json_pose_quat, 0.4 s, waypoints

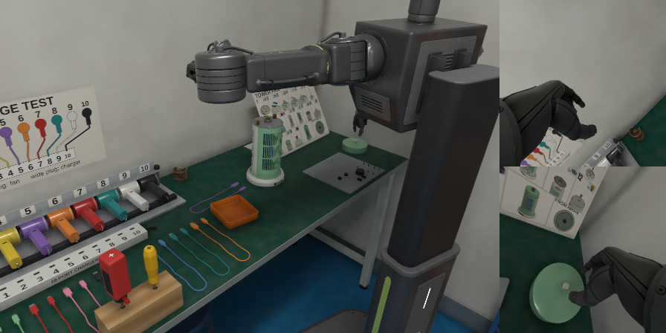R 580 -418 884, 0 0 -100, 95 -31 0, 24, tips 12 14 105, 12 65 106, 6 37 62, -8 34 55, -18 32 50. L 487 386 1230, 42 4 -91, -90 -8 -42, 23, tips 13 -15 104, 13 -64 105, 6 -37 62, -8 -33 55, -18 -33 50. Base. Camera -588 836 1582, 76 -45 -48, -50 -87 2
{"right": {"position": [0.580, -0.418, 0.884], "rotation": [0.002, 0.808, 0.589, 0.001], "gripper": 0.024, "thumb": [0.012, 0.014, 0.105], "index": [0.012, 0.065, 0.106], "middle": [0.006, 0.037, 0.062], "ring": [-0.008, 0.034, 0.055], "little": [-0.018, 0.032, 0.050]}, "left": {"position": [0.487, 0.386, 1.230], "rotation": [0.161, -0.719, 0.660, -0.145], "gripper": 0.023, "thumb": [0.013, -0.015, 0.104], "index": [0.013, -0.064, 0.105], "middle": [0.006, -0.037, 0.062], "ring": [-0.008, -0.033, 0.055], "little": [-0.018, -0.033, 0.050]}, "base": [0.000, 0.000, 0.000]}

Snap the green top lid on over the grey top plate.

{"right": {"position": [0.579, -0.414, 0.859], "rotation": [0.002, 0.804, 0.594, 0.000], "gripper": 0.019, "thumb": [0.012, 0.016, 0.105], "index": [0.012, 0.061, 0.106], "middle": [0.006, 0.037, 0.061], "ring": [-0.008, 0.034, 0.056]}, "left": {"rotation": [0.160, -0.717, 0.663, -0.144], "thumb": [0.012, -0.015, 0.104], "little": [-0.017, -0.032, 0.049]}, "base": [0.000, 0.000, 0.001]}
